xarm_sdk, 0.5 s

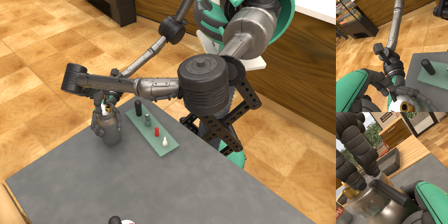R 460 201 92, -29 92 -26, 95 30 1, 49, tips 16 13 123, 21 76 125, 5 78 125, -12 83 121, -27 87 108. L 466 181 197, 1 1 -100, 18 98 2, 68, tips 15 -5 124, 24 -88 125, 6 -88 125, -10 -40 64, -21 -38 57. Base. Camera 355 781 794, -12 -66 -74, -98 18 1
right.set_servo_cartesian([459.5, 201.5, 91.7, 178.1, -74.8, 109.2])
right.set_gripper_position(433)
right.move_thumb(15.6, 13.0, 123.3)
right.move_index(21.2, 76.1, 124.7)
right.move_middle(4.6, 77.9, 124.7)
right.move_ring(-12.2, 82.7, 120.9)
right.move_little(-26.5, 86.7, 108.5)
left.set_servo_cartesian([466.3, 181.4, 197.5, 179.1, 0.3, 169.6])
left.set_gripper_position(603)
left.move_thumb(14.5, -5.1, 124.4)
left.move_index(23.6, -88.0, 125.3)
left.move_middle(5.8, -88.2, 125.4)
left.move_ring(-9.9, -40.4, 64.2)
left.move_little(-21.4, -38.3, 57.2)
base.move(0.0, 0.0, 0.0)

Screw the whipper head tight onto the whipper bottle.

right.set_servo_cartesian([459.4, 201.0, 89.5, 179.5, -74.6, 107.9])
right.set_gripper_position(303)
right.move_thumb(17.5, 54.0, 113.3)
right.move_index(20.3, 53.6, 120.3)
right.move_middle(4.8, 62.9, 119.6)
right.move_ring(-11.7, 74.7, 119.9)
right.move_little(-27.6, 85.7, 108.5)
left.set_servo_cartesian([466.6, 182.3, 198.2, 180.1, 0.5, 220.4])
left.set_gripper_position(607)
left.move_thumb(14.6, -5.1, 124.5)
left.move_index(23.6, -87.7, 125.4)
left.move_middle(5.8, -88.4, 125.4)
left.move_ring(-10.0, -40.4, 65.6)
left.move_little(-21.4, -38.3, 59.2)
